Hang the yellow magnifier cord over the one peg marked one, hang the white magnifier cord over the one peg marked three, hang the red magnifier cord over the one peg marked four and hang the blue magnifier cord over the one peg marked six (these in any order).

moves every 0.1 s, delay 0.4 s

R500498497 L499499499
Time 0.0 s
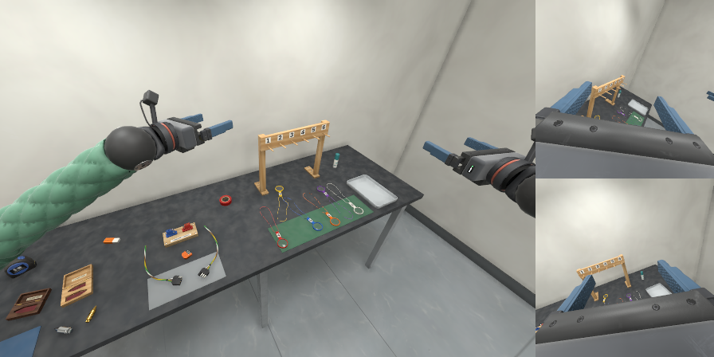C539 R615568373483507598598501517110e696573215 L466560389561507579579489439110e331611295

hold
R502498498501500500500
R503498500502500501500e500506502
R505497502503499502500e499507503
R506496504504499502500e499511503
R508496506505499502500e498514505
R509496508506498503500e498516505
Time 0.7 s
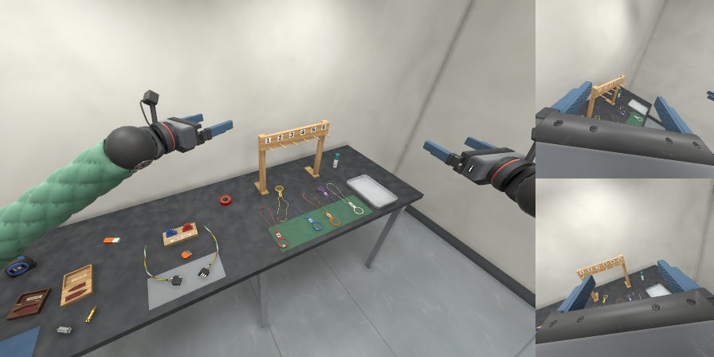C539 R615568373483507598598501517110e696573215 L466560389561507579579489439110e331611295

R508498509506498503500e497519507
R509500511506497503500e496522509
R508502512506496503500e496522510
R508505513506495503500e495525511
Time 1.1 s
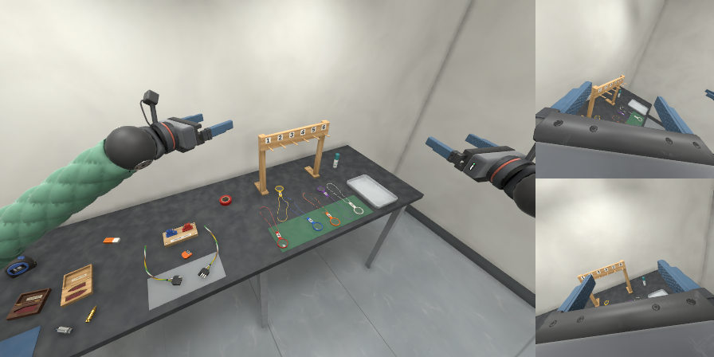C539 R618567377481500598598503519110e696576216 L466560389561507579579489439110e331611295

R506508514506495502500e494527513
R503514515504494501500e493528515
R501518516503493500500e492527518
R499523517501492500500e492527518
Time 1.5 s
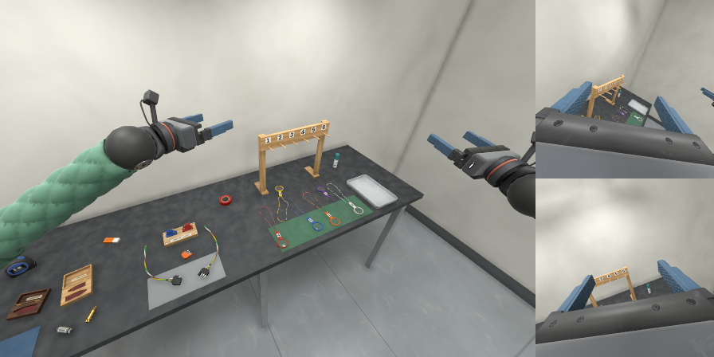C539 R622567382476490597597506524110e694583218 L466560389561507579579489439110e331611295

R497529519499492499500e491527521
R495534520497492498500
R492539521495491496500e489526525
R490545522493491496500e488526527
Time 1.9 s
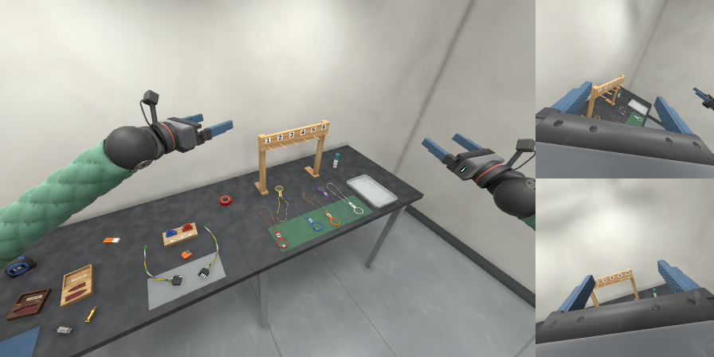C539 R623575390467484593594505534110e692594222 L466560389561507579579489439110e331611295

R490549522490493495500e488522528
R490553523488494494500e488521530
R490555523487495493500e487519531
R491557522486496493500e486518532
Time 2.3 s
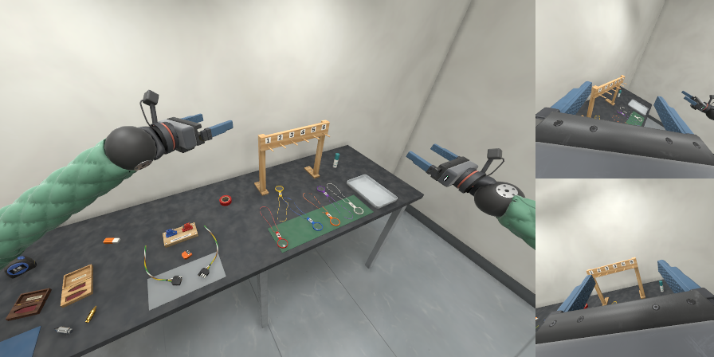C538 R620592399455491589589504546110e686607230 L465561389561507579579489439110e330612295

R492557522485498492500e486516532
R493556520485499491500e486515532
R495555519484500491500e485514532
R498551518485502491500e484513531
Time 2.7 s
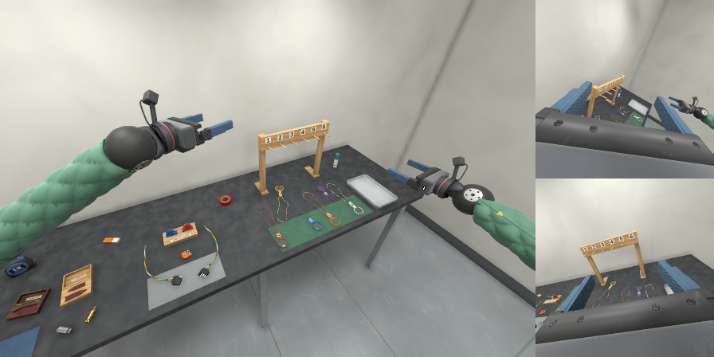C538 R616616410447510584585506552110e681616240 L465561388561507579579489439110e330612295

R499548517485503491500e484512531
R500542515487504491500e485510529
R502538513488505492500e486509527
R503533511489505492500e486508525 L499498498
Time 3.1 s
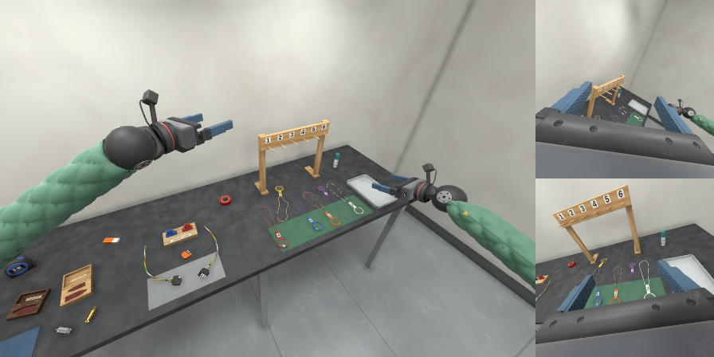C538 R613640419449535579585507552110e676622251 L465561388561507579579489439110e330612294

R504528510490505492500
R504523508492504493500
R505518506494504494500
R503514504495504495500
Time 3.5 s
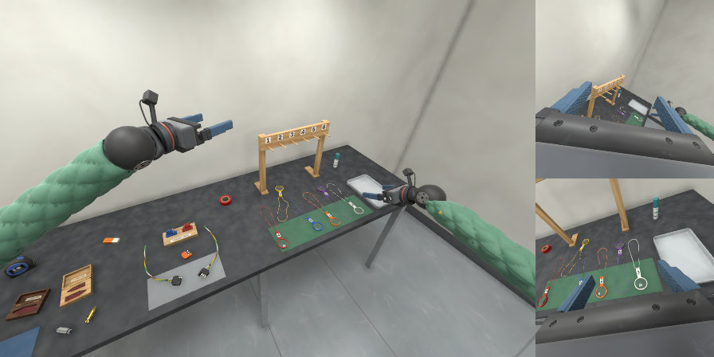C538 R614659425459555573589506546110e670626262 L465561388561507579579489439110e330612294

R503509503496503496500
R502504502498502498500
R500502501
hold
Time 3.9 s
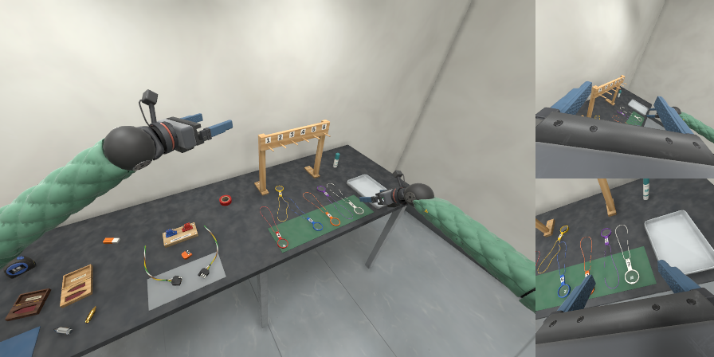C538 R616668429468565569591502540110e667627268 L465561388561507579579489439110e330611294

hold
hold
hold
R500498498
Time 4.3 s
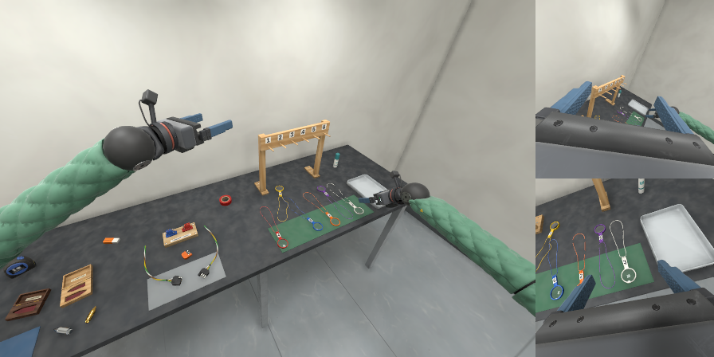C538 R617672430473569567593500537110e665628271 L465561388561507579579489439110e330611294

R500497498
R500497498
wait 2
R498506504500500500460
R495515509500500500460
R492526516500500500460
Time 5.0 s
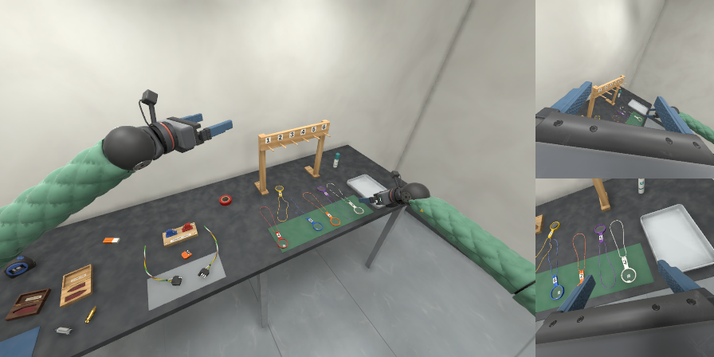C538 R617671430473569567593500537110e665628271 L465561388561507579579489439110e330611294

R492532519500500499460
R491534520500501499460
R492530519500501500472
R493524515500500500500
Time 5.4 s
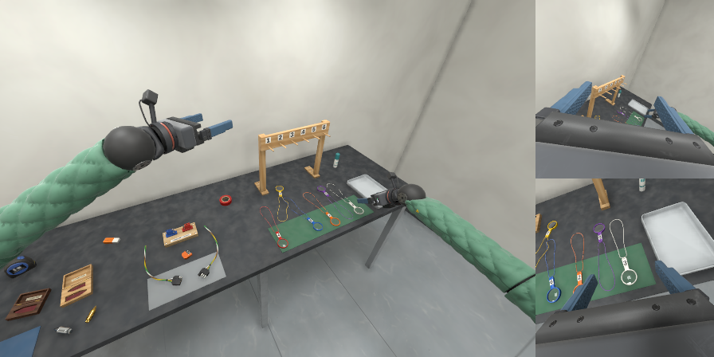C538 R615676433473569567593500537091e663630273 L465561388561507579579489439110e330611294

R496515509
R498507503
hold
hold
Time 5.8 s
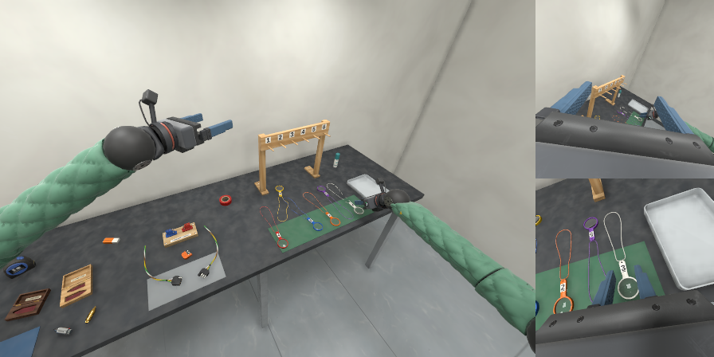C538 R612690442473569567593500537033e654636280 L465561388561507579579489439110e330611294

hold
R500499500
R499500501500501500500
R498501501
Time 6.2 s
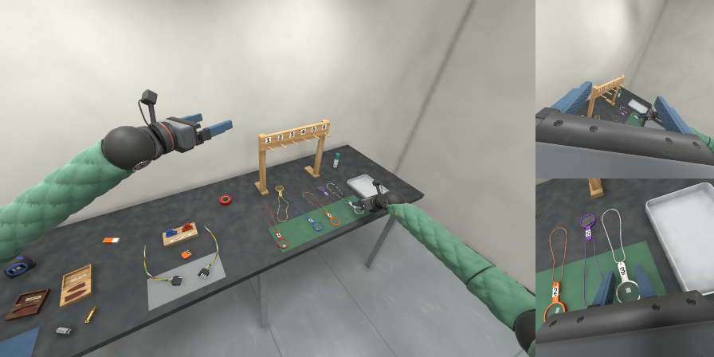C538 R611693443473569567593500537033e651637283 L465561388561507579579489439110e330611293

R497502501500501500500
R497503501500501500500
R497503501500501500500
R498503501500502500500
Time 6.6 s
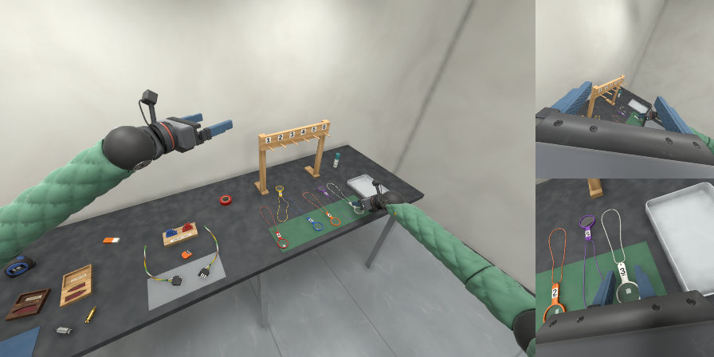C538 R611694444474569567593500537033e650638284 L465561388561507579579489439110e330611294

R498503501
R498503500
R499503500
R499504500
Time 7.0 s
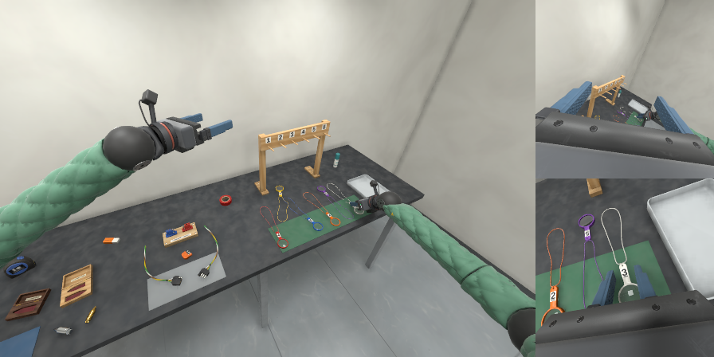C538 R609696445475570567594500535033e649639284 L465561388561507579579489439110e330611294

R499503500500501500500
R500503499
R500503499
R500503499
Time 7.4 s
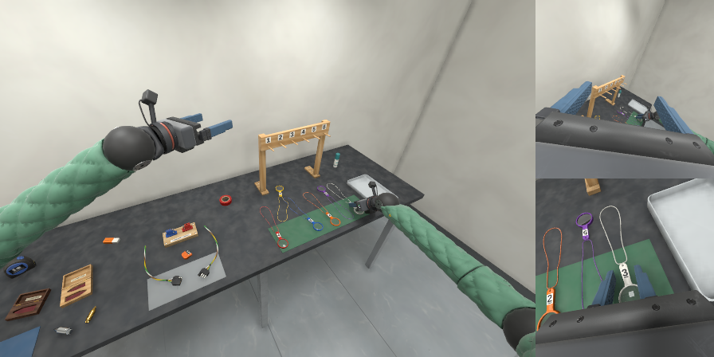C538 R609698445475570567594500534033e647640285 L465561388561507579579489439110e330611294

R500503499
R500498499
hold
hold
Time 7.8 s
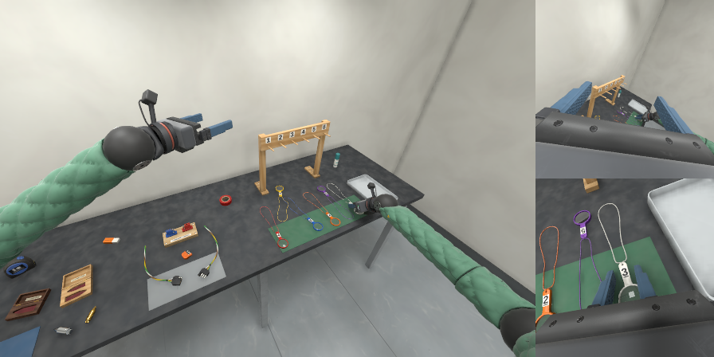C538 R608700446476570568594500534033e646641285 L465561388561507579579489439110e330611294

hold
hold
hold
R501498499500500500475
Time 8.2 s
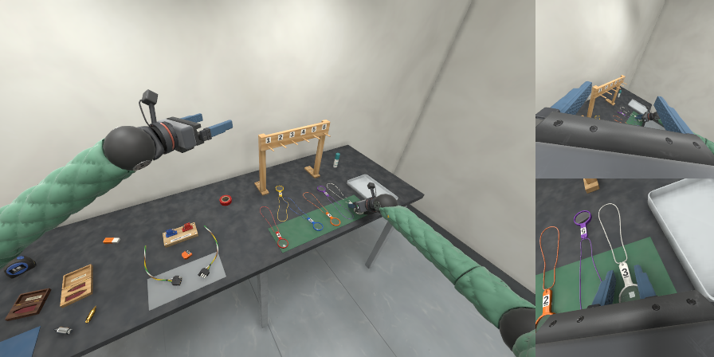C538 R608700446476570568594500534033e646641286 L465561388561507579579489439110e330611294

hold
hold
hold
hold
hold
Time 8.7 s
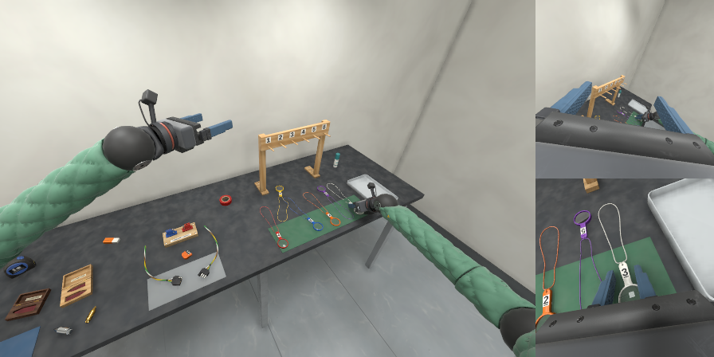C538 R608700446476570568594500534033e646641285 L465561388561507579579489439110e330611294

R499495499501500500494
R496485499501499500500
R492471500
R488457501501499501500
R486451501501498501500
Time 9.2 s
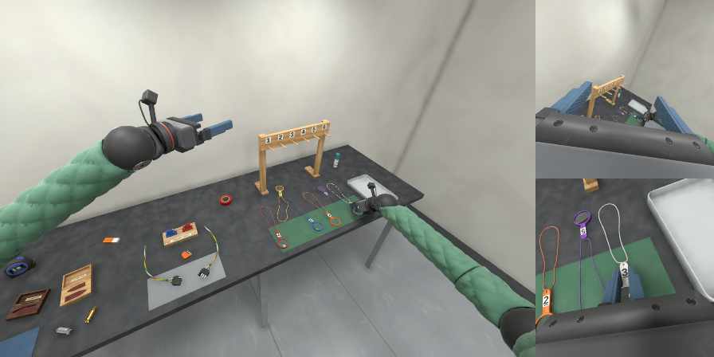C538 R608699446476570568594500534013e646640286 L465561388561507579579489439110e330611294

R485448501
R484446502501498500500
R482447502
R480448502501498501500
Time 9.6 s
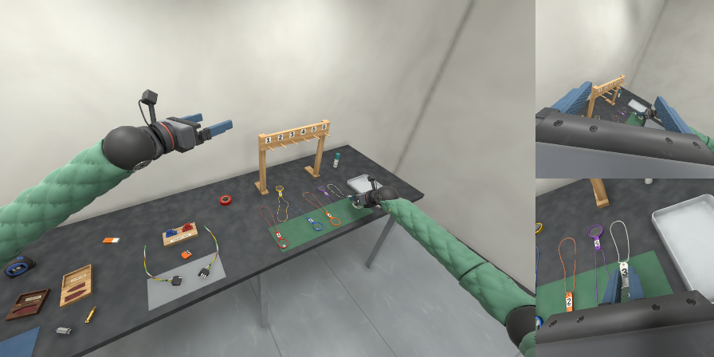C538 R604686446475569568594500535013e648638285 L465561388561507579579489439110e330611294

R477448503
R475451503501498501500
R472453503
R470455503501498501500
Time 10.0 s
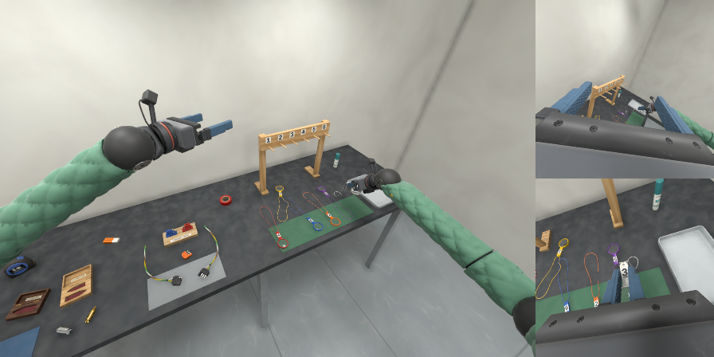C538 R597664447473568568593500537013e651633288 L465561388561507579579489439110e330611294

R468456504
R465456505502498501500
R464459505
R464458505501498500500
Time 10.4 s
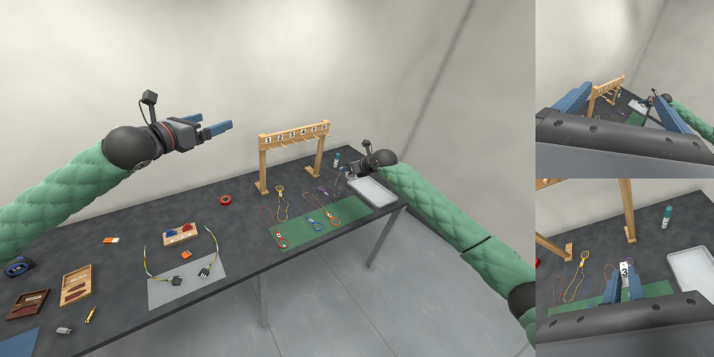C538 R586644449471567569592500539013e650628295 L465561388561507579579489439110e330611294

R463459504501498500500
R465460504501498501500
R464459504501498501500
R464459504501498501500
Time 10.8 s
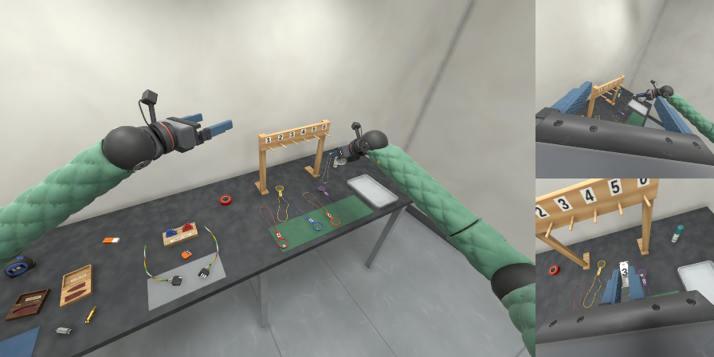C538 R570626452468565569591500541013e646624304 L465561388561507579579489439110e330611293

R465461504
R470466503501499500500
R478474502502499500500
R487483501
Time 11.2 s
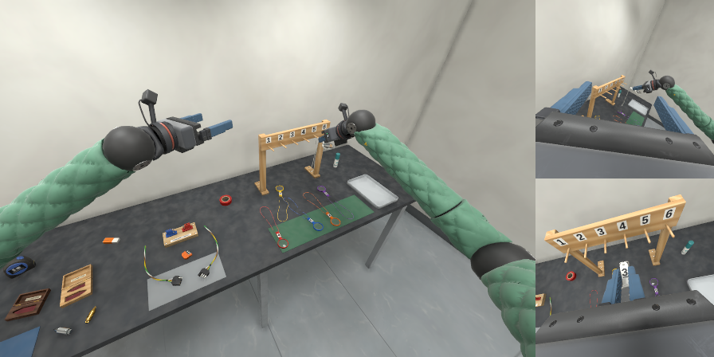C539 R555609454466564569590500544013e638619314 L465561387561507579579489439110e330611293

R496490500
hold
hold
hold
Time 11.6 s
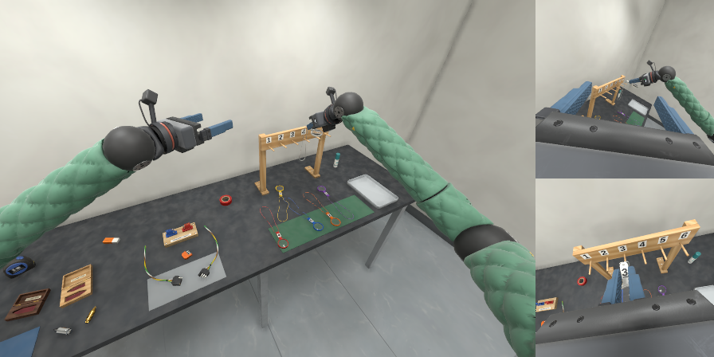C539 R543597456465563569589499545013e631614323 L465561387561507579579489439110e331611293

R500499498
hold
R501499498
hold
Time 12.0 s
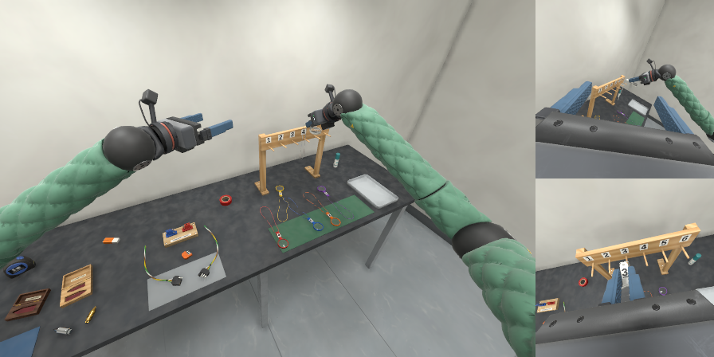C539 R542596456465563569589499546013e630613324 L466561387561507579579489439110e331611294

hold
hold
hold
hold
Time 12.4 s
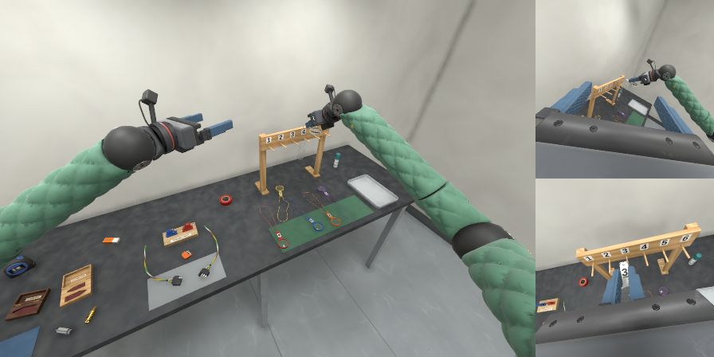C539 R542596456465563569589499545013e630613324 L466561387561507579579489439110e331611293

hold
hold
hold
hold
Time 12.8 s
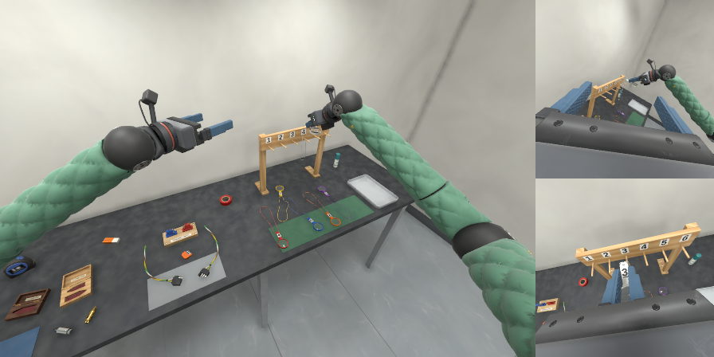C539 R542596456465563569589499545013e630613324 L466561387561507579579489439110e331611293

hold
hold
hold
hold
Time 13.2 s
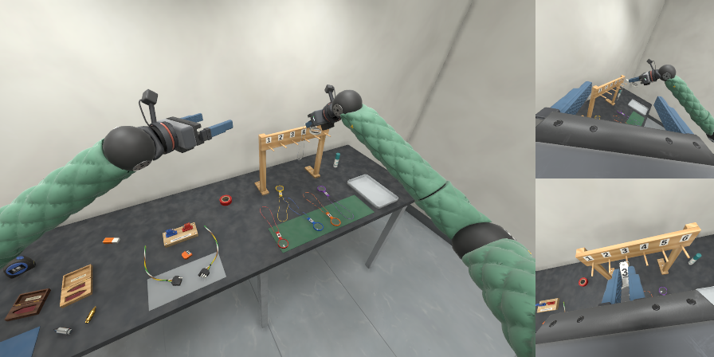C539 R542596456465563569589499545013e630613324 L466561387561507579579489439110e331611293

hold
hold
hold
hold
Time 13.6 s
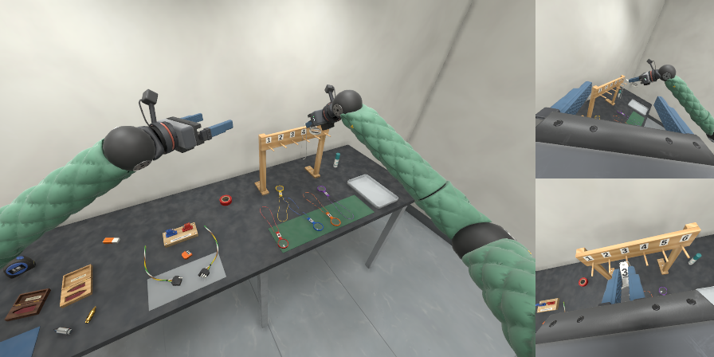C539 R542596456465563569589499545013e630613324 L466561387561507579579489439110e331611293

R496500507
R492501516
R488501522
R488502523500500500500
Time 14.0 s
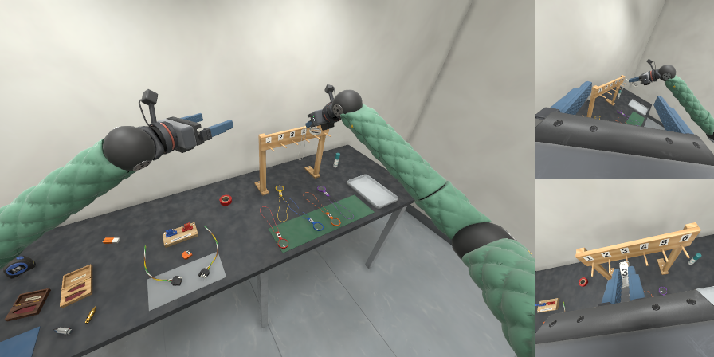C539 R542596456465563569589499545013e630613324 L466561387561507579579489439110e331611293

R490506521
R495512519
R505522513
R512530508
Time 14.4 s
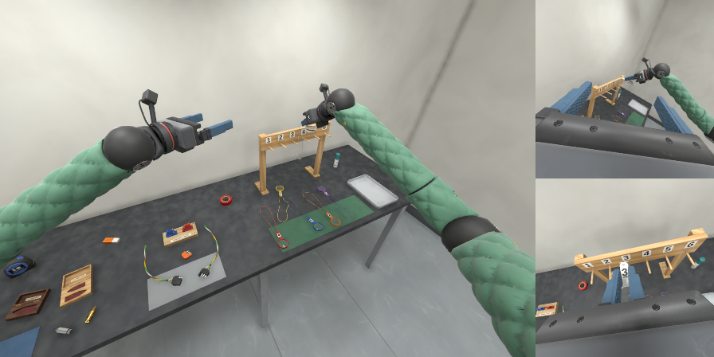C539 R538597463465563569589500546013e625612328 L465561388561507579579489439110e331611294

R514535505
R512536504
R508541502
R504546500
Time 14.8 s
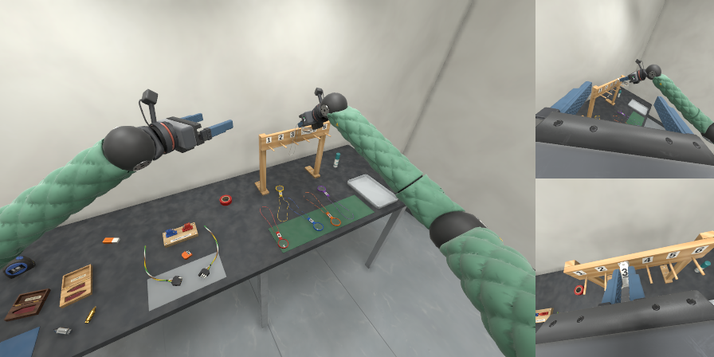C539 R538605471465563569589500546013e620612331 L466561387561507579579489439110e331611293

R501546499
R500546498502500501500
R499546497505499503500
R497545496508498505500
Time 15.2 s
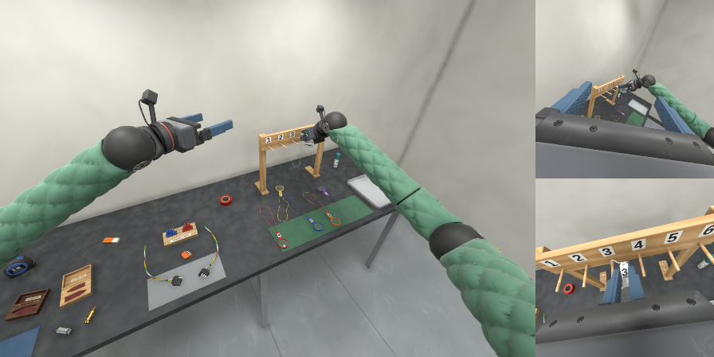C539 R541623473465563569589500546013e620618327 L465561387561507579579489439110e331611293

R495544497510497505500
R493543499510497505500
R488538505508497505500
R484534510506498504500
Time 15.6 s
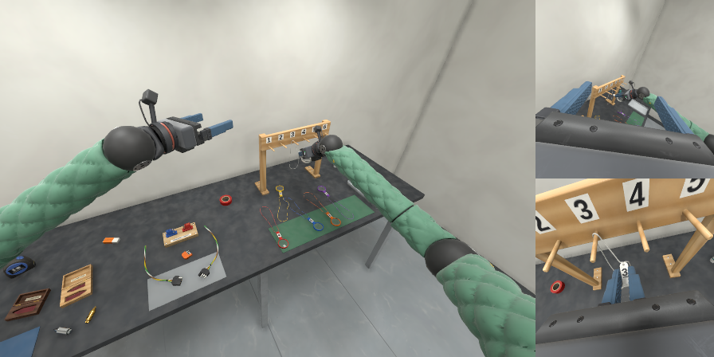C539 R541643473462559571588500547013e619628322 L466561387561507579579489439110e331611293

R482528514505498503500
R483524514504498502500
R487518511503499501500
R491511507502499501500
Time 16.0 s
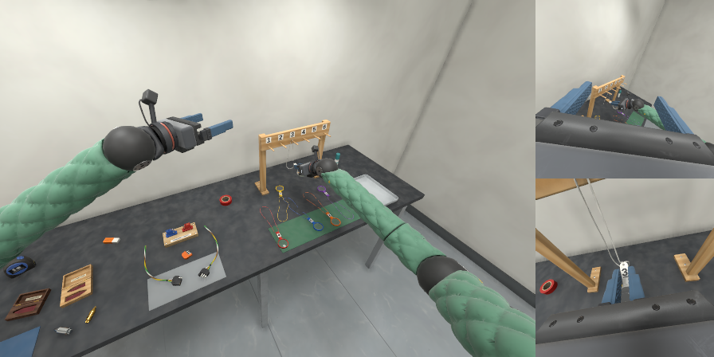C538 R536662475455546576586500551013e614638316 L466561387561507579579489439110e331611294

R496504502
R499500499501500500500
hold
hold
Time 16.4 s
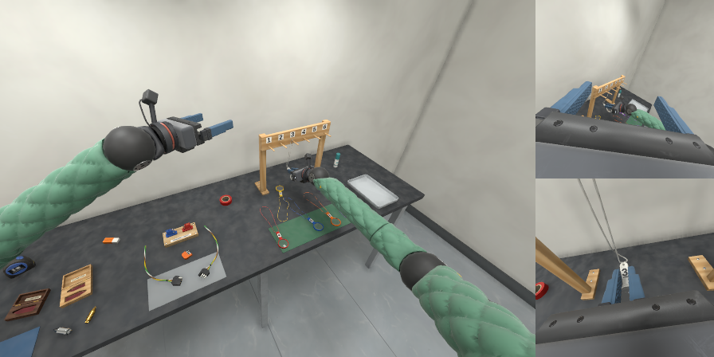C539 R530672480452541577585500553013e605639320 L466561387561507579579489439110e331611293

hold
hold
hold
hold
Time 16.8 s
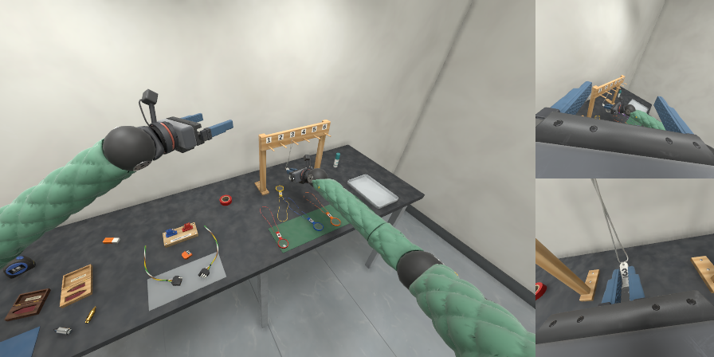C539 R529673481452540578585499553013e604639321 L466561387561507579579489439110e331611294

hold
hold
hold
R500498498500500500521
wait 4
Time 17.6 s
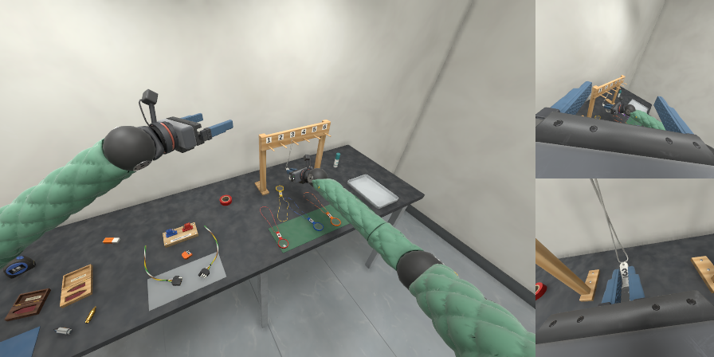C539 R529673481452540578585499553013e604639321 L466561387561507579579489439110e331611294

hold
hold
hold
R501497498
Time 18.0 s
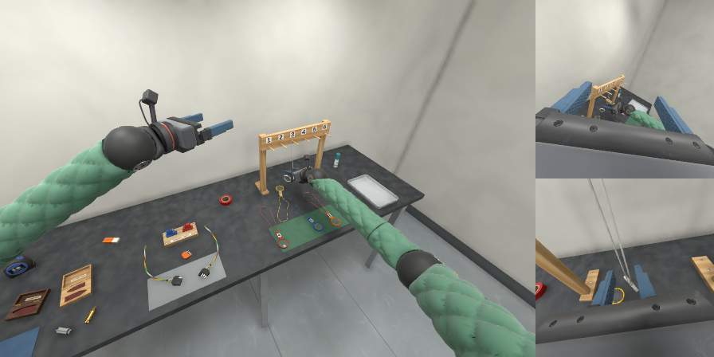C539 R529673481452540578585499553034e604639321 L466561387561507579579489439110e331611294

hold
hold
hold
hold
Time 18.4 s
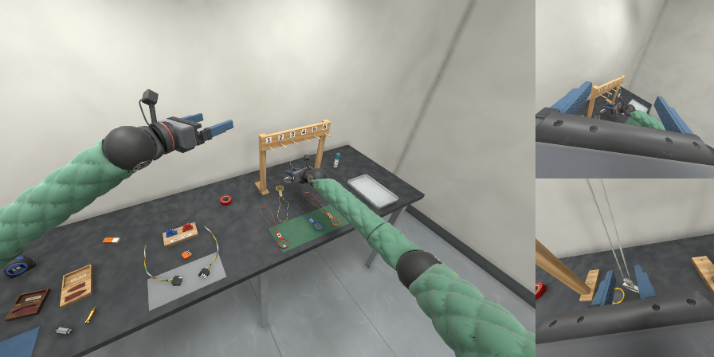C539 R529673481452540578585499553034e604639321 L466561387561507579579489439110e331611294

hold
hold
hold
hold
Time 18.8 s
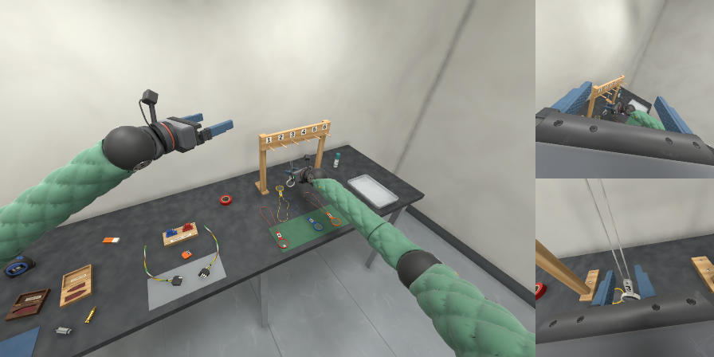C539 R529673481452540578585499553034e604639321 L466561387561507579579489439110e331611294

hold
hold
hold
R505498488499500500500
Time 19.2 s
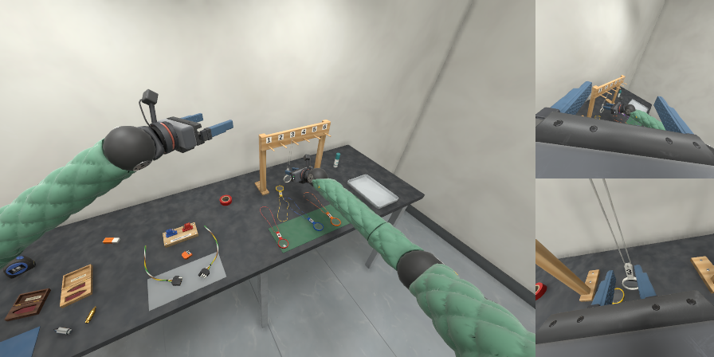C539 R529673481452540578585499553034e604639321 L466561387561507579579489439110e331611294

R511498476498500499500
R518499465497501498500
R521498458496501498500
R522500453495501497500
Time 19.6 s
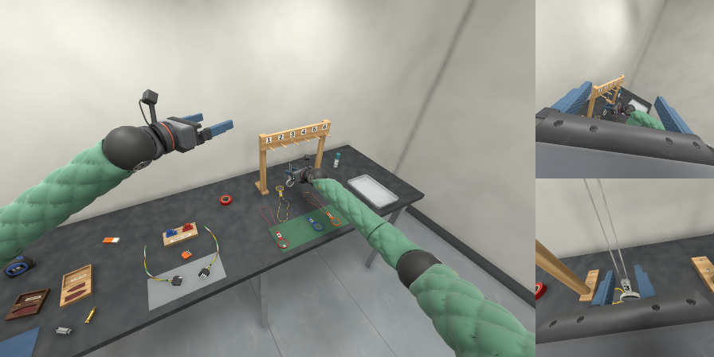C539 R529673481452540578585499553034e604639321 L466561387561507579579489439110e331611294

R519501453495501497500
R509505451495501497500
R499509449494501497500
R488512451494501497500
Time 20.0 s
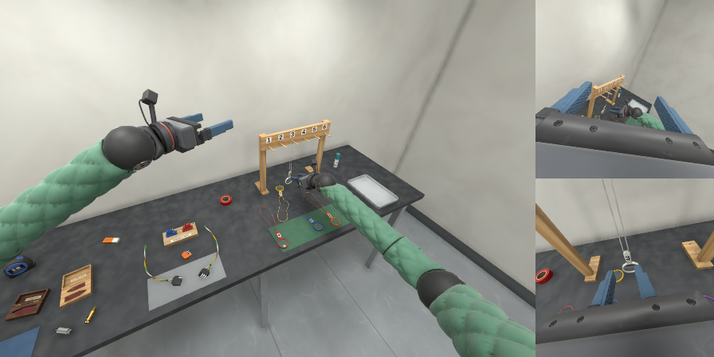C539 R537673465454546576585500552034e614645310 L466561387561507579579489439110e331611293

R481515453494501497500e499515481
R479515455494501497500
R479515454494501497500
R479514454494501497500
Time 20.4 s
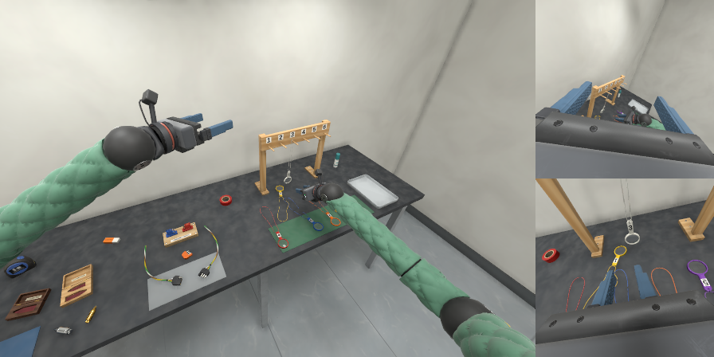C538 R539676445458554573587499550034e624651296 L465561388562507579579489439110e331611294

R478515453494501497500
R478514454494501497500
R479514455495501497500
R480513456495501498500e492511485
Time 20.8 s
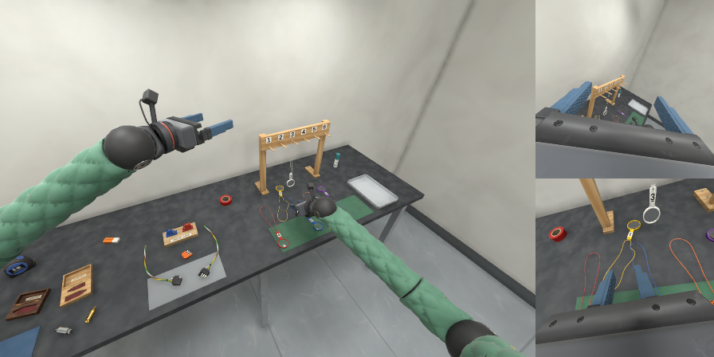C538 R531683426462562569587500549034e624658286 L466561388562507579579489439110e331611294

R482513459495501498500
R486509469496501498500
R490506478497501498500
R495502488
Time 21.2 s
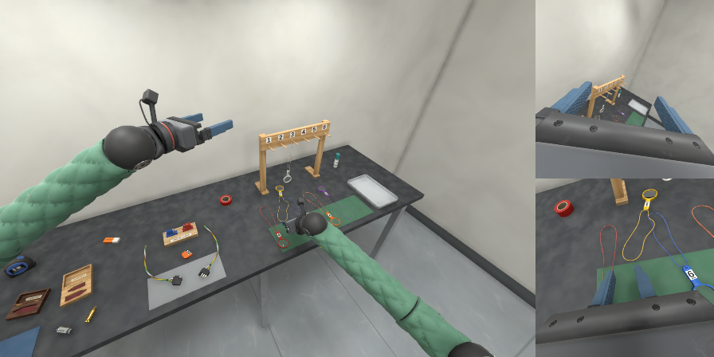C538 R521689406466569564588500547034e621665276 L466561388561507579579489439110e331611294

hold
hold
hold
hold
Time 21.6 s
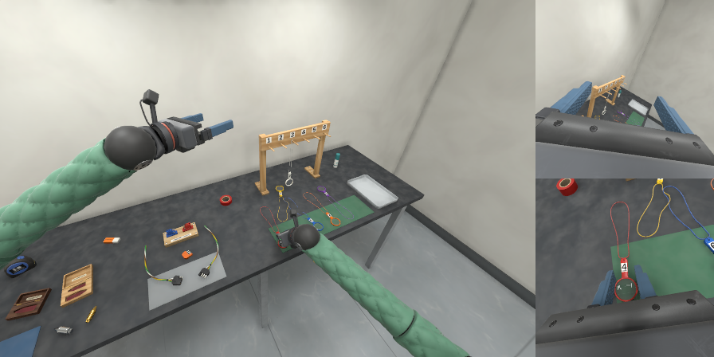C538 R516693395469573561589500546034e619669271 L466561388561507579579489439110e331612295

R501499500
R502499500
hold
hold
